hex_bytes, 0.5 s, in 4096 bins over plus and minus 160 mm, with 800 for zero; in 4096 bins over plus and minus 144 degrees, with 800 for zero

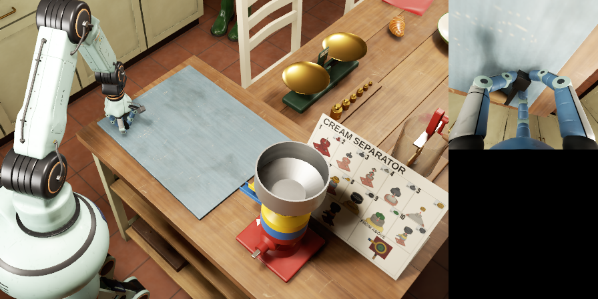R -359 1274 1115, 0 100 1, -78 1 -63, 25, tips 0 -20 147, 18 10 147, -19 10 147. Base. Camera 1303, 0 78 62, 100 0 0

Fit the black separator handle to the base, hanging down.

800800800800800800F7C80088B7C472F79A7868D4793781800800800
